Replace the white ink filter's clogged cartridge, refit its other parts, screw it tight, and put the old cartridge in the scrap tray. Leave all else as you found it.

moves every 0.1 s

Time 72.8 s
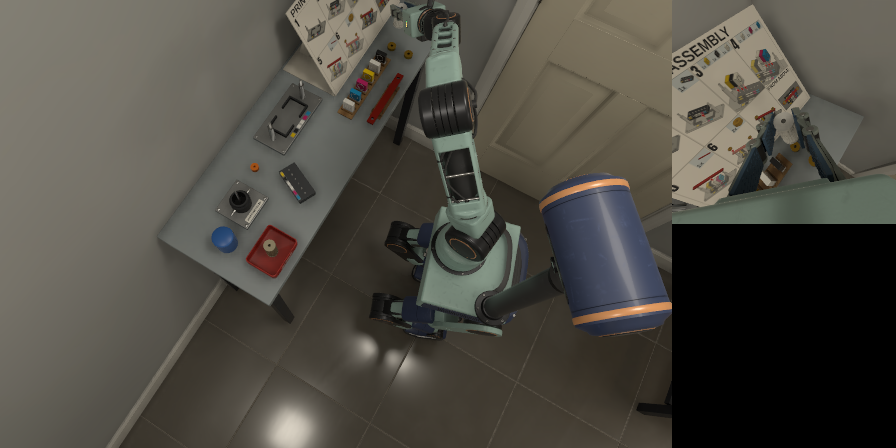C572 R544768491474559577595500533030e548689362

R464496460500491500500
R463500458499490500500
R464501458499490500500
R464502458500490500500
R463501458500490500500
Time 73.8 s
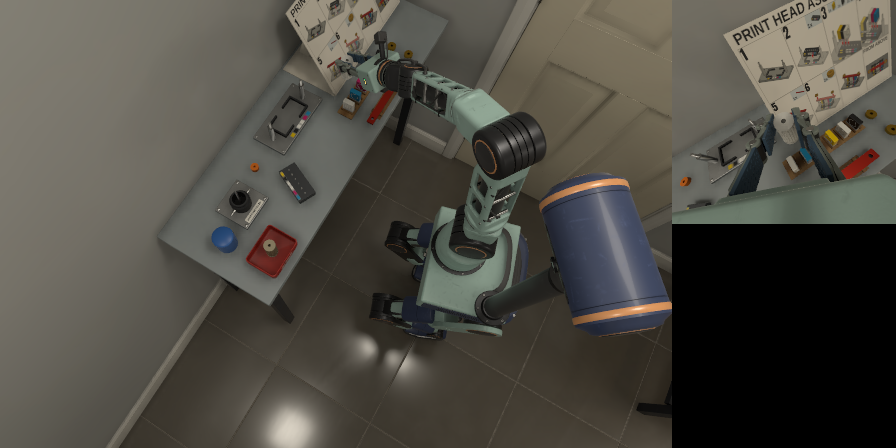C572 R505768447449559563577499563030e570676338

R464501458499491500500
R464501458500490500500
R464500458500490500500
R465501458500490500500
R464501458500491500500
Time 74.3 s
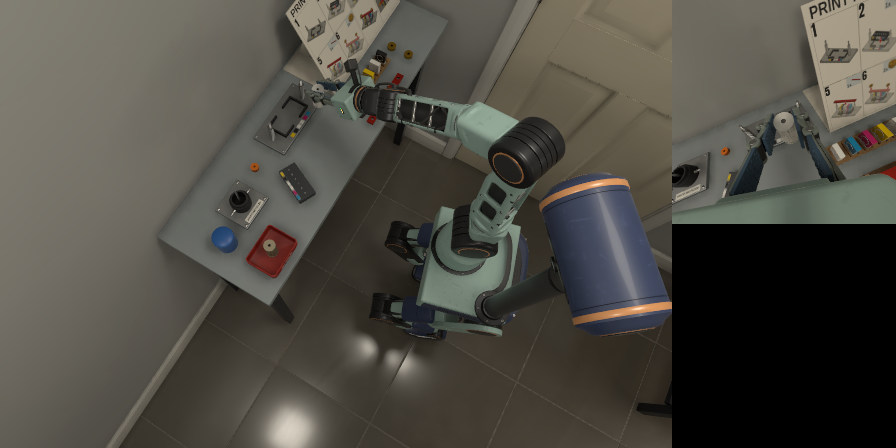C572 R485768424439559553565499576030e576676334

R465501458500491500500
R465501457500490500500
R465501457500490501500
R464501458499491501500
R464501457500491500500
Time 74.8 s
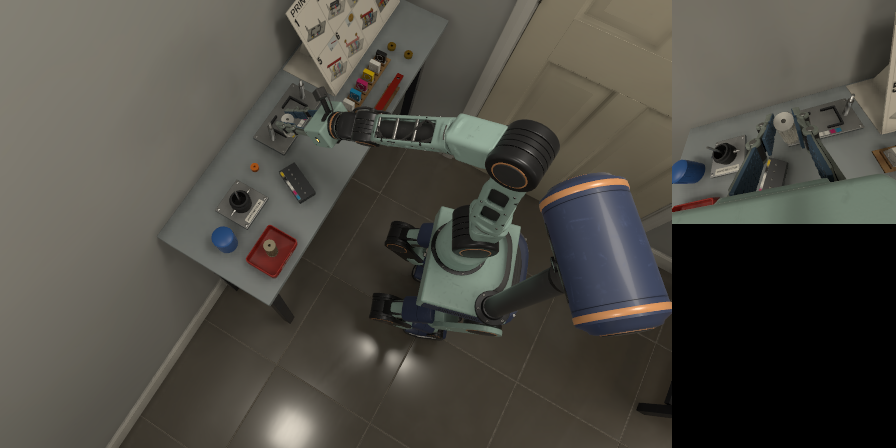C572 R466768402431559542552500586030e574676333

R465500457500490500500
R465500457500490500500
R465500457500490500500
R465500457500491501500
R466500458500491501500
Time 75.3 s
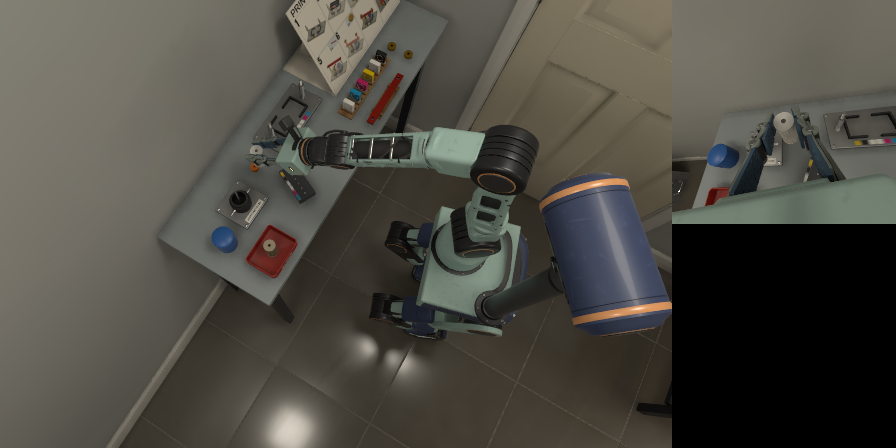C572 R447768379425559529536500593030e567676331

R467501459500491500500
R470501464499492500500
R475504470500493501500
R482508478500495501500
R490511486500496500500e486503495
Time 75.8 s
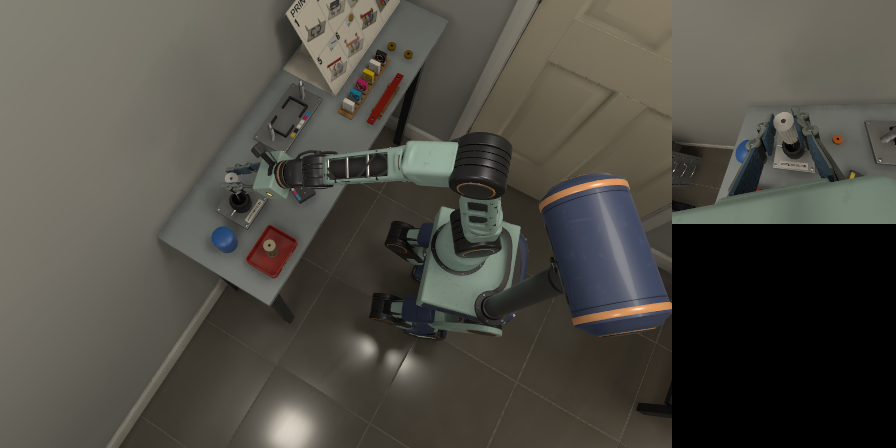C572 R433771363422559520524500597030e558678329

R496510495e490502496
R500508499
hold
hold
R500500500
hold
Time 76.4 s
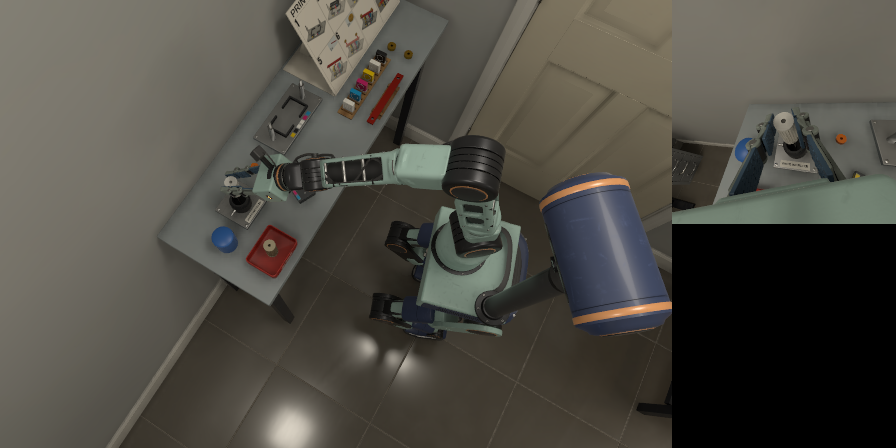C572 R433773363422559519523500597030e555679328

hold
hold
R500502500
R500504501
R500505501
R500505500
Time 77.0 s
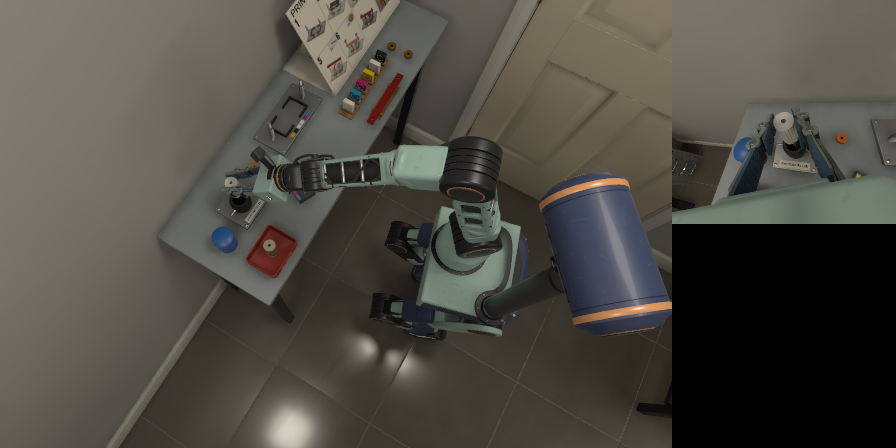C572 R433775363422559519523500597030e554679328

R500505500
R500505500
hold
hold
hold
R501508500500501500500
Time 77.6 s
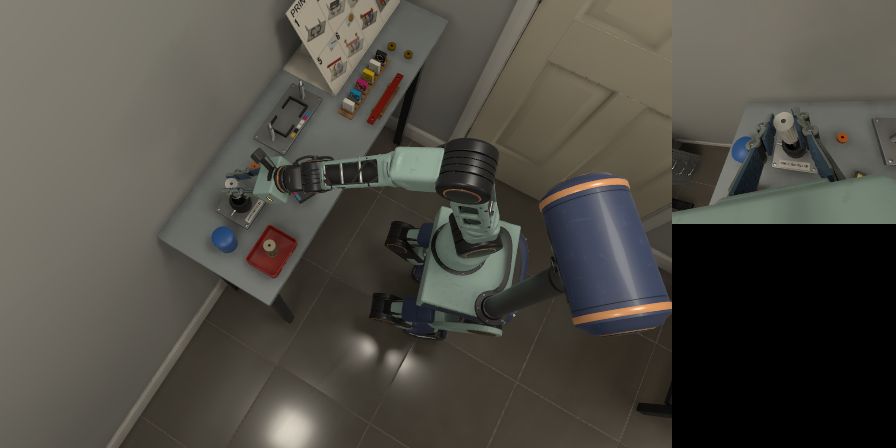C572 R433776363422559519523500597030e553680327

R501517500
R500525501
R500525501
R501525500
R501524500
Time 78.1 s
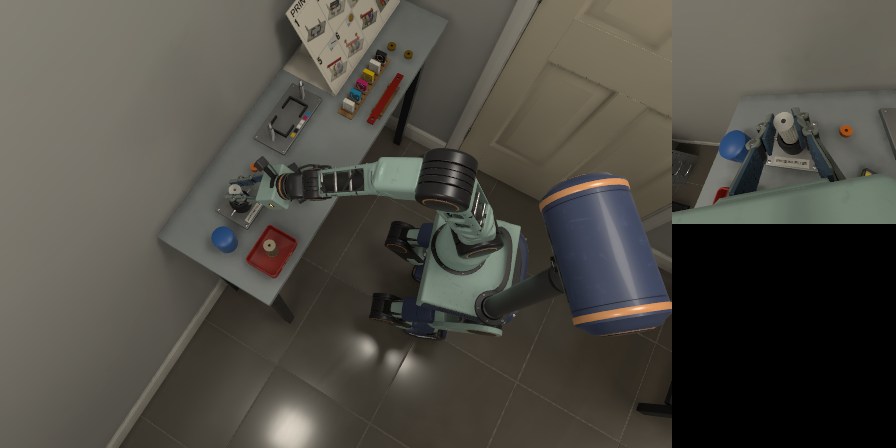C572 R433788363422559519523500597030e543683324

R500519501
R501513501
R501507500
R501504500499500500522
R501502500
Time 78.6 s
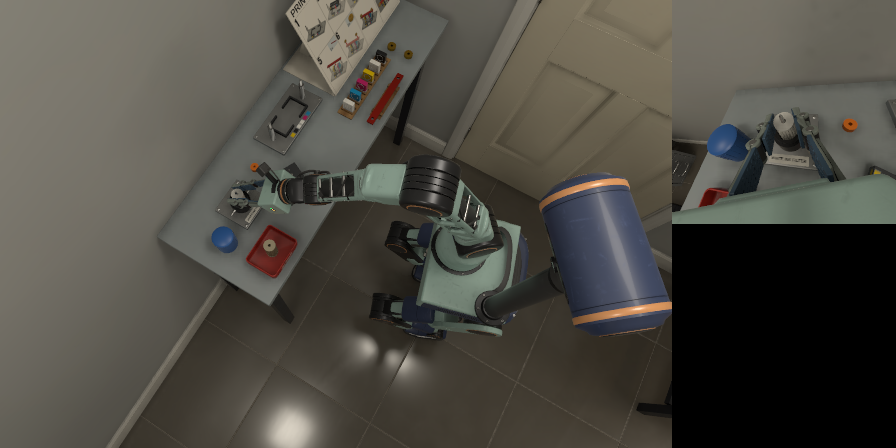C572 R433795363422559519523500597030e538686324

R500501500500500500500
hold
hold
hold
hold
hold
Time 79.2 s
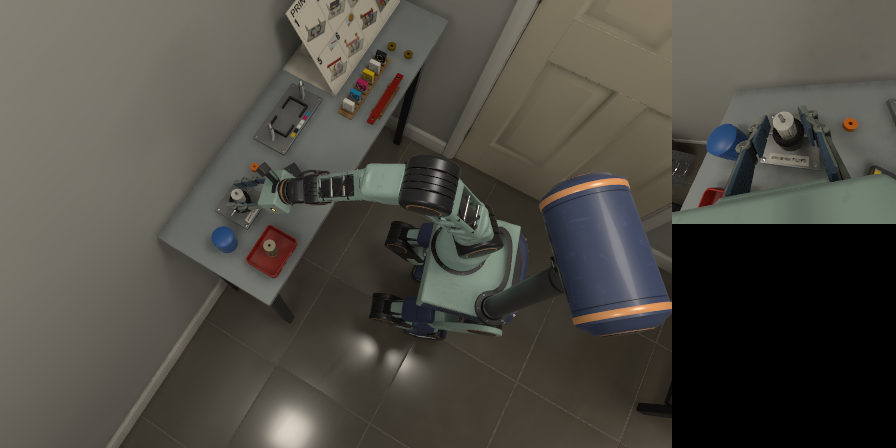C572 R433795363422559519524500597052e538686324

R506494499
R513487497
R521480495
R524477498500500499492
R521478513499503498500
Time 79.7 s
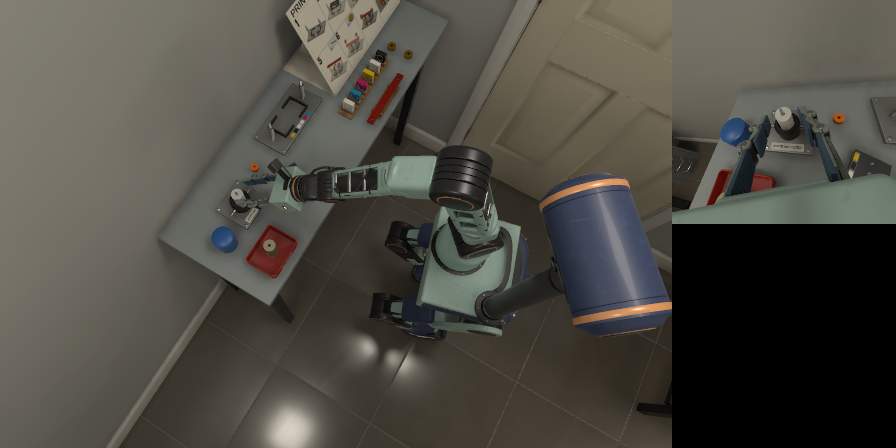C572 R442786362422560519524500597046e550680325

R514484530499506496500
R505493541499508495500
R500499545498509495500
R498506543498508495500
R499510537499507496500
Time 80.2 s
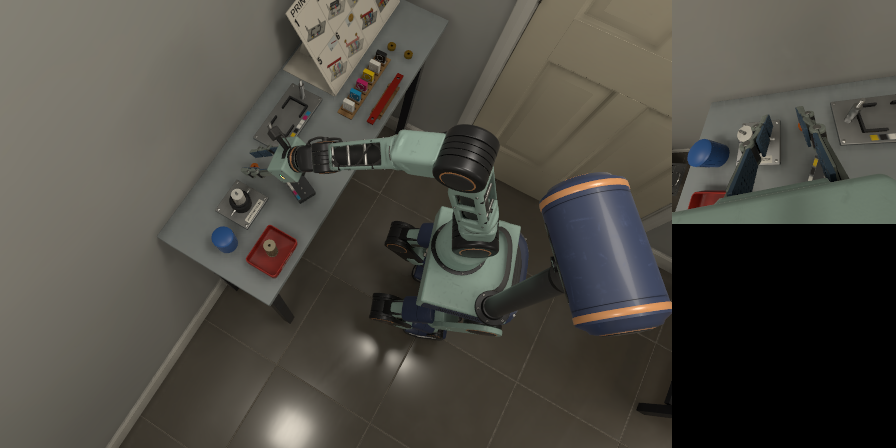C572 R444785384431567528538500593044e552680333

R499515525499505498500
R499517514499502499500
R500516508500501499500
R500511503
R500506500
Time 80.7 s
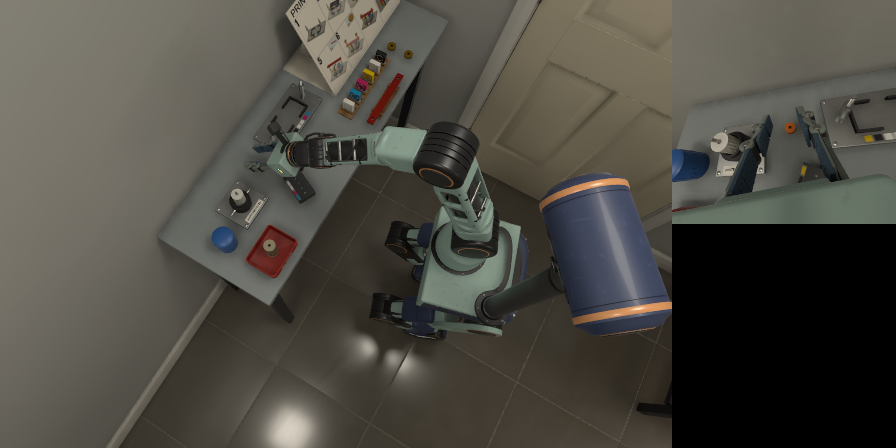C572 R444792389433568530541500591044e545683336

hold
R500501500
hold
hold
hold
R499507501
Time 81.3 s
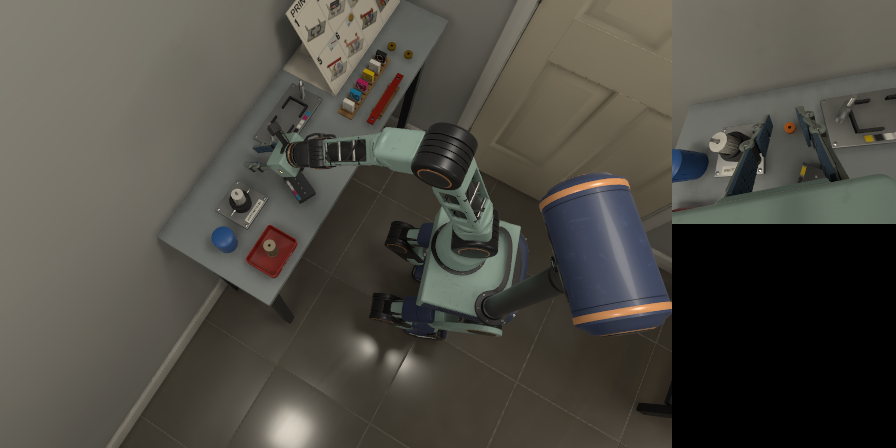C572 R444793389433568530541500591044e544683336

R498516501
R496523502
R496524502e475513493
R495523502e476513494
R495520501
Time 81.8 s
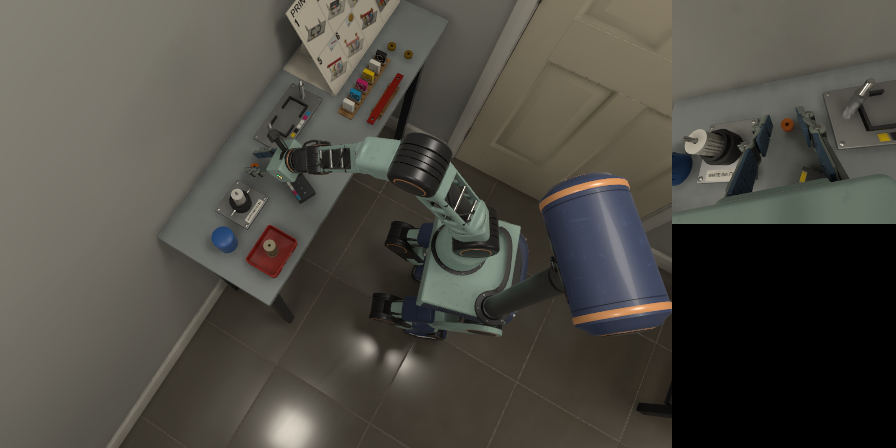C572 R442804390433568530541500591044e534689334

R497515503500501500500
R498510501
R499506500
R499504500
hold
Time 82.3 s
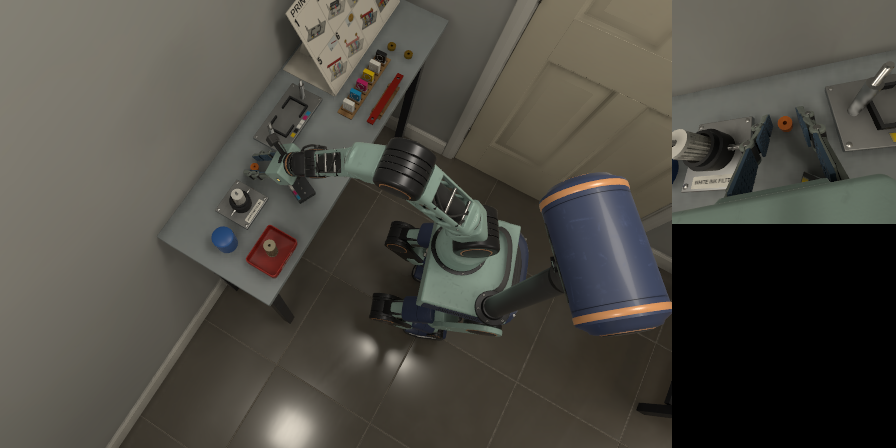C572 R441809391434568530541500591044e528692334

R500500500
hold
R500500500500500500471
R500500500
hold
hold
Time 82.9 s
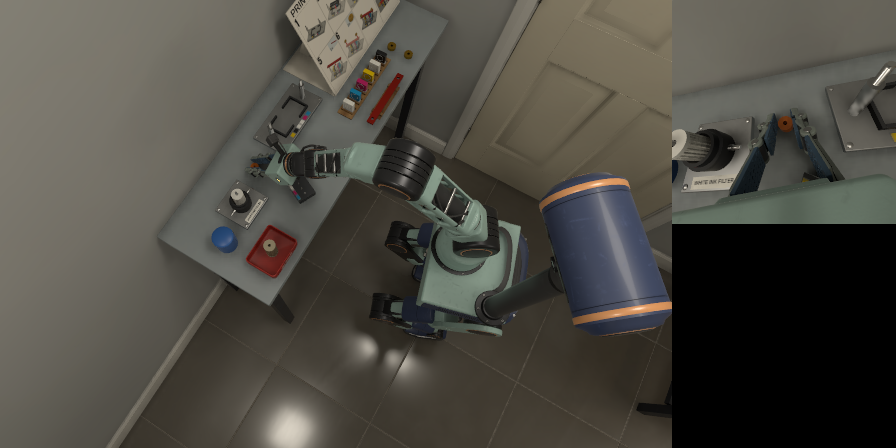C572 R441809391434568530541500591022e528692334

hold
hold
hold
hold
R500490500
R500478500500499501500
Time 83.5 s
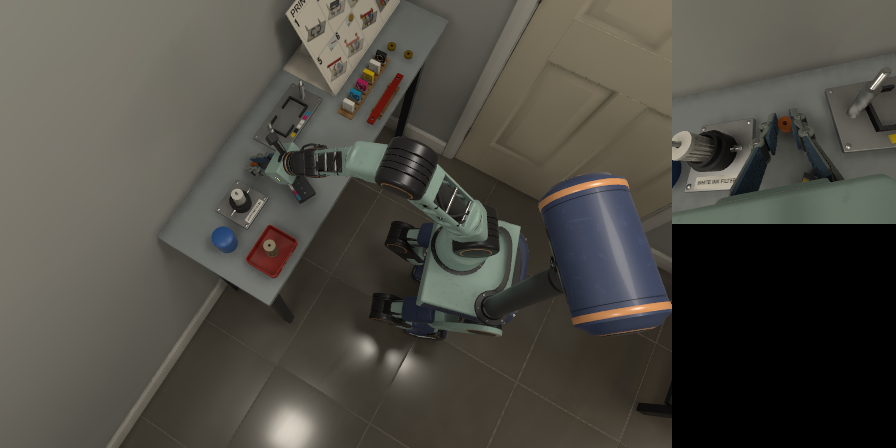C572 R440806391433568530541500591021e530691334

R501465500
R500458499
R499457495
R498461493500499500500
R495465486500497500500
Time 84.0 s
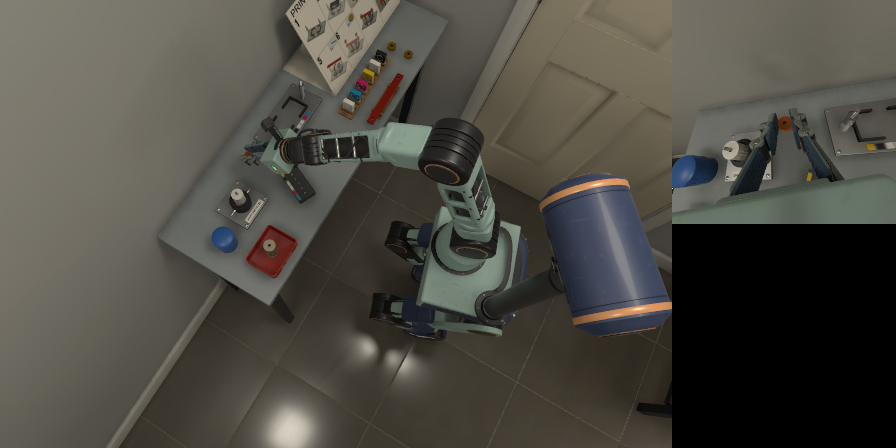C572 R440785389433568529540500592021e547682338

R492471471500494500500
R489478459500492500500
R488490455500491500500
R488500457500491500500
R490507463499492500500
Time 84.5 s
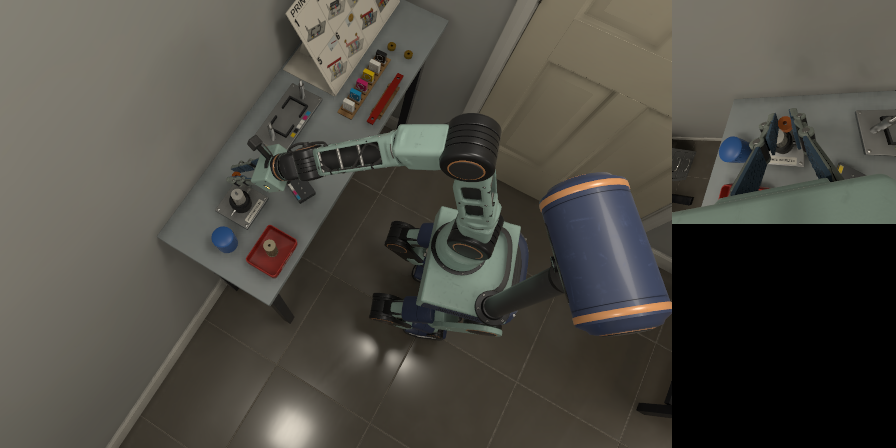C572 R435778368429568520526500596021e555679338

R493511474499495500500
R497512488
R499512495500499500500
R500506499
hold
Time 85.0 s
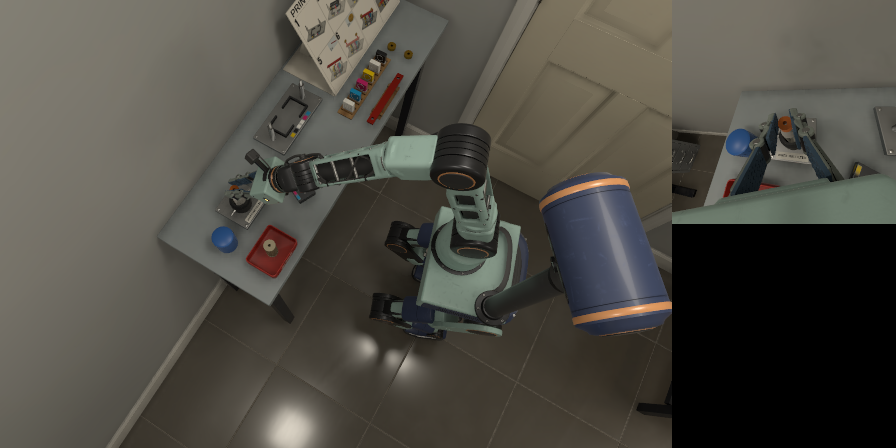C572 R433783363429568517523500597021e551680334

hold
R500500500
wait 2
R500501500
R500503500
R499504499
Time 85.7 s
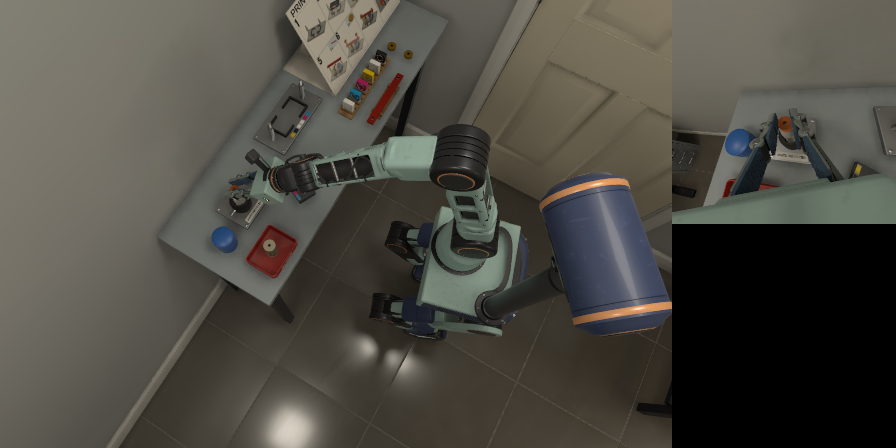C572 R433783363429568517523500597021e550681334

R499505499
R500505500
R500506501
R500505500
R500505500
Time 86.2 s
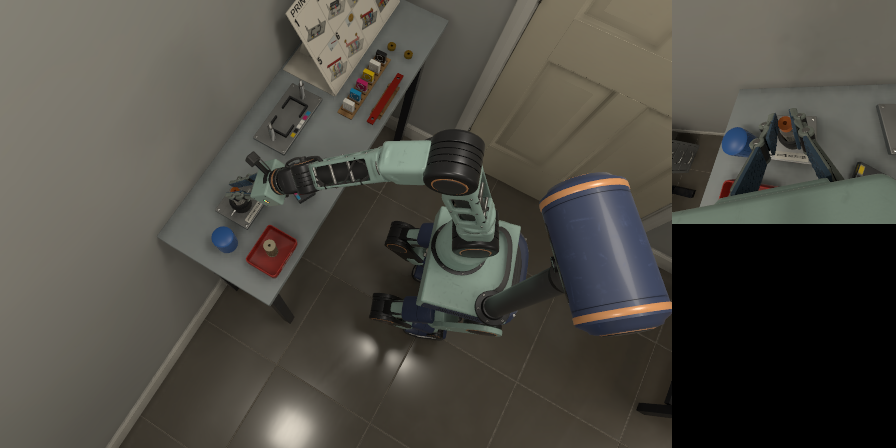C572 R433786363429568517523500597021e548681332

R500505500
R500505500
R500505500e495502493
R500505500
R500504500
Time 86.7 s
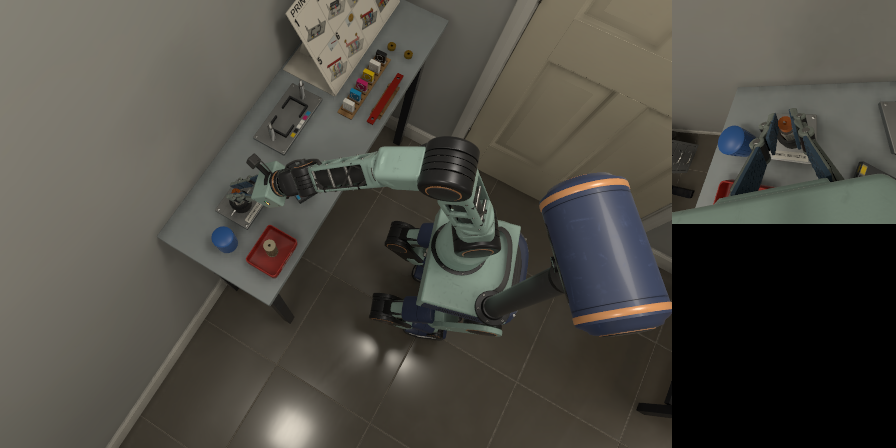C572 R433788363429568517523500597021e545682329

R500503500
hold
hold
R500500500500500500500
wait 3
R499500500500500500522
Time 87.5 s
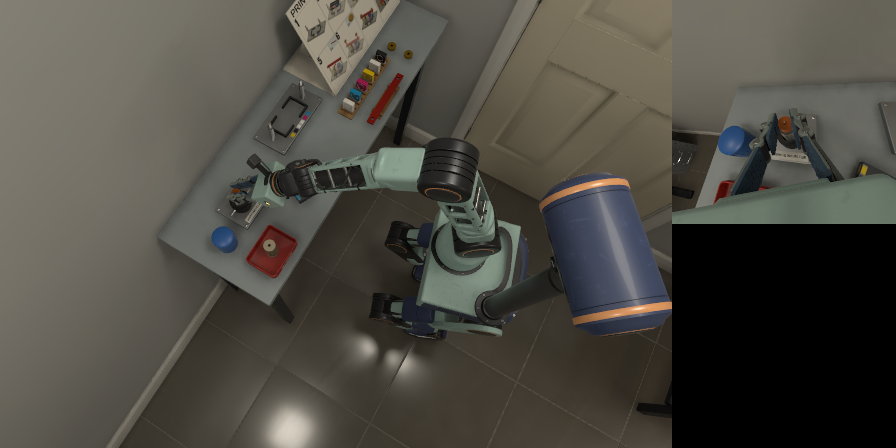C572 R433788363428568517523500597021e545682329

hold
hold
R500500500
hold
hold
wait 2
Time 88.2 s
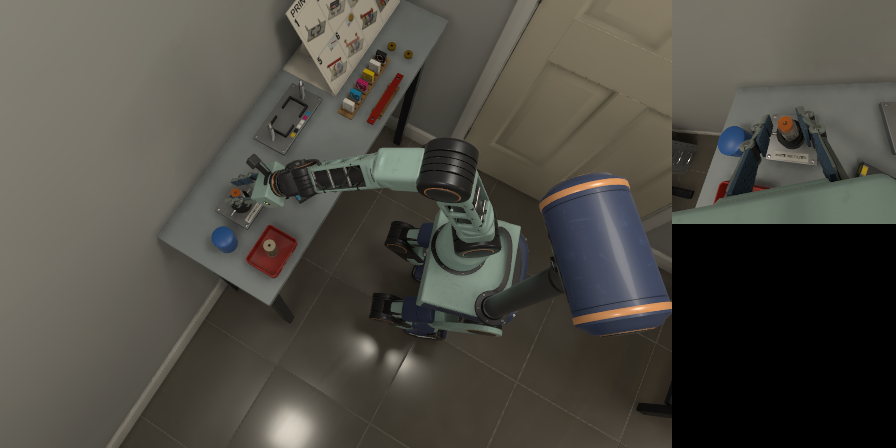C572 R433788363428568517523500597043e545682329

R501500499499499498500
R501497499499499496500
R501495502500500496500
R500495500500499496500
R499494499499499495500
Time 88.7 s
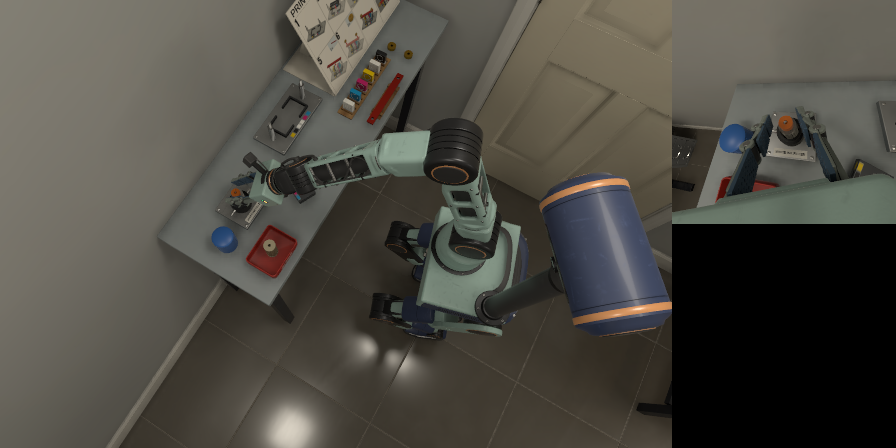C572 R433787362432572516522499598043e549682339

R499490499498499494500
R498488494498498492500e506506534
R497488491498497490534e501508530
R496492487497496487500e491511525
R493495479496495484500
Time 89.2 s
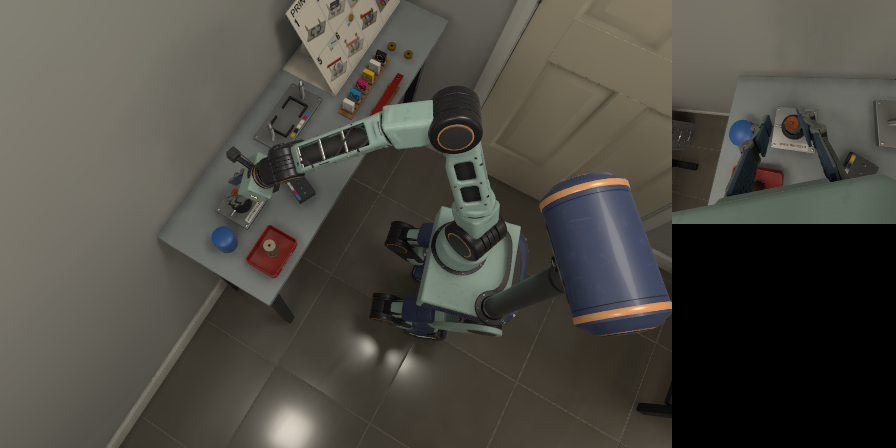C572 R432781359446583511519499598049e550685356

R492500475496495483500
R491503473497495482500
R491504473497496482500
R491504474498496482500
R492503475498496483500
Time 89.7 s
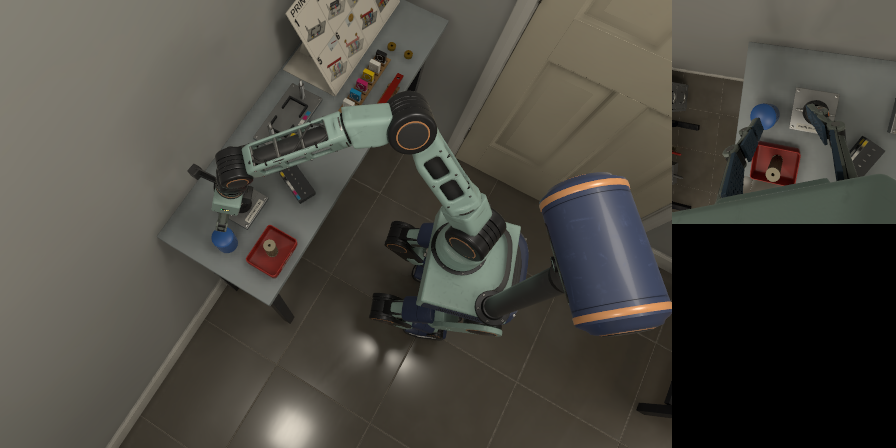C572 R428782346476597502510500599078e530698360

R493504477499496485500
R494503481499497487500
R495502484500498489500
R496502489500498492500
R497501492500499495500
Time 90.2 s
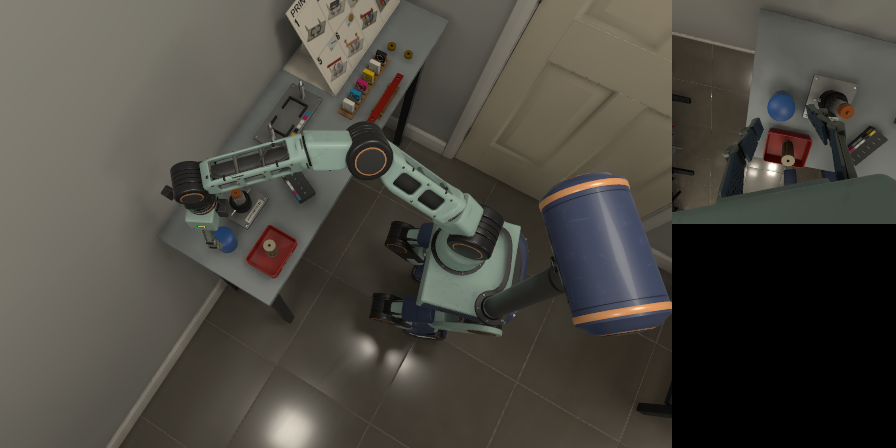C572 R425783336499600500505500600077e512711352

R499501497
hold
hold
hold
R500509500
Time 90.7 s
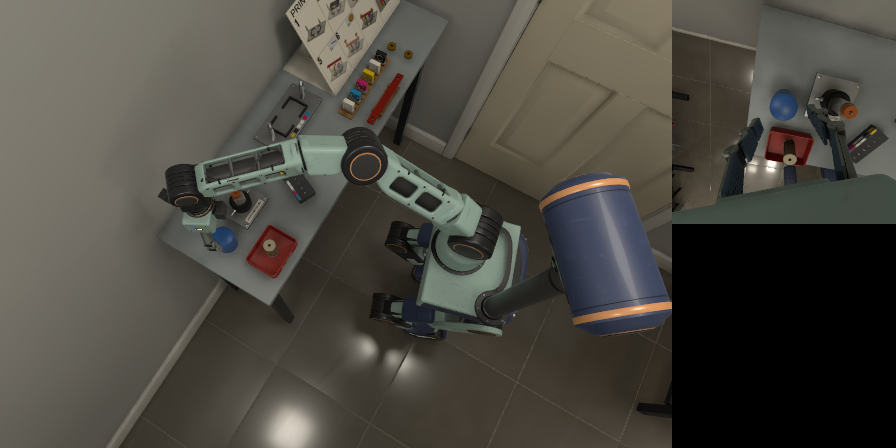C572 R424784335500600500505500600077e511713351

R499518500500499501500
R499528501
R500532501e496509509
R500531500
R500526500
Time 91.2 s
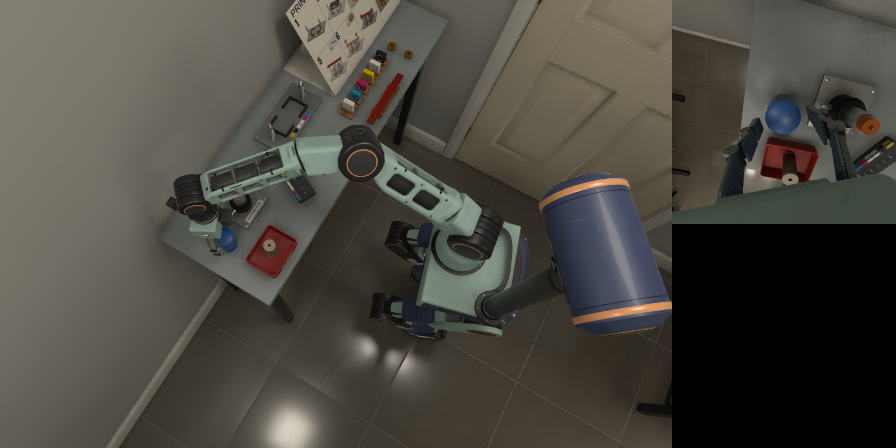C572 R424798335500600500504500600078e510716354

R500519499
R500513500
R500507500
R500503501
hold
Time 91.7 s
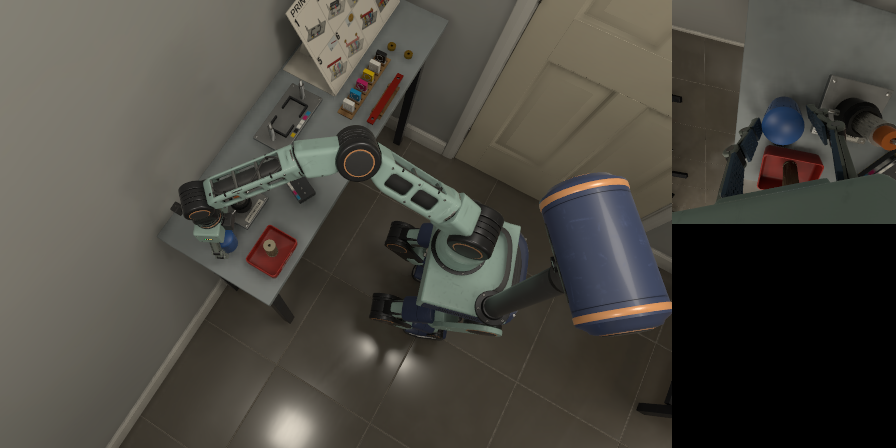C572 R424804335500600500504500600077e509718355

hold
R500500499500500500470
hold
hold
hold
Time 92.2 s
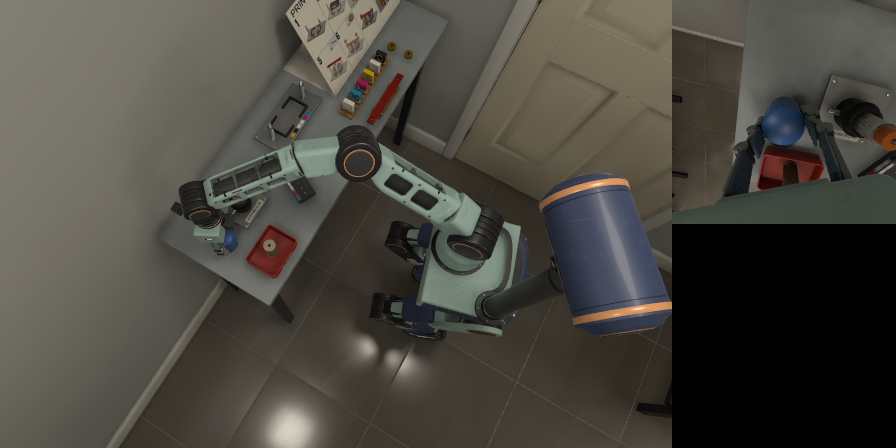C572 R424804335500600500504500600057e509718355

hold
hold
hold
hold
R500491500500493500500
R500479500500485500500
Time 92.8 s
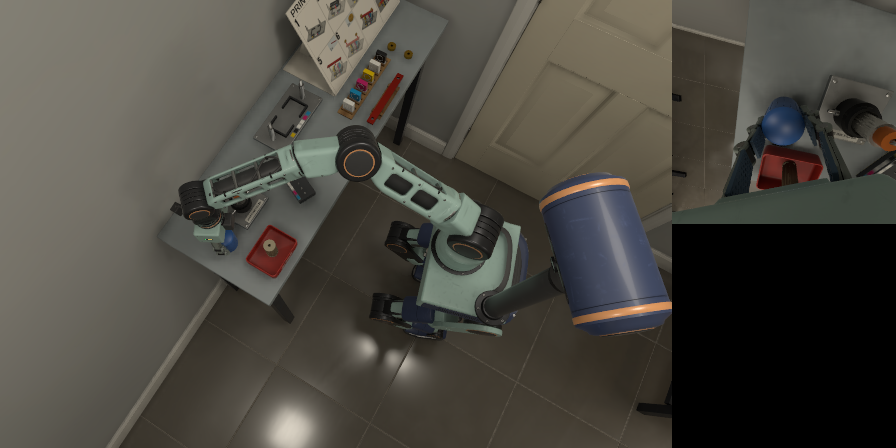C572 R424803335500600500500500600056e509717355

R500466501500475500500
R500458501500467500500
R500452502500461500500
R501452504500457500500
R503459509501453500500
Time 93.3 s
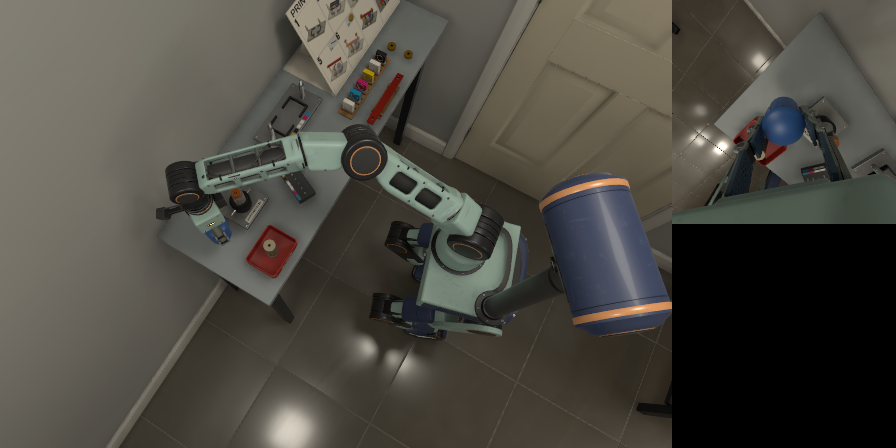C572 R424781336500600499441501581056e511714354

R504468515501451500500e502501505
R505478520500450500500e503503511
R506487524500450500500e505501514
R507493527501450501500e507500517
R508497530501450501500e509502520
